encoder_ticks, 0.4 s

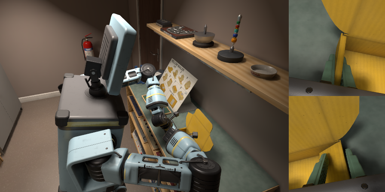R joints 106 31 -115 121 34 -77 108, 493 -120 61, 69 -2 -72, -4 -100 -1, 36. L joints 111 14 -126 112 36 -71 118, 492 60 22, 69 1 -73, -2 -100 -3, 9. Torso joints 488. Base. Camera 79 -665 848, 21 81 -55, 96 -27 -3
3258,2403,744,3420,2431,1173,3273,36,3311,2213,613,3324,2462,1239,3391,9,488,0,0,2048

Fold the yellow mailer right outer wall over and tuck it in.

3231,2393,716,3399,2376,1184,3298,36,3301,2199,599,3313,2439,1226,3397,1,486,0,0,2048
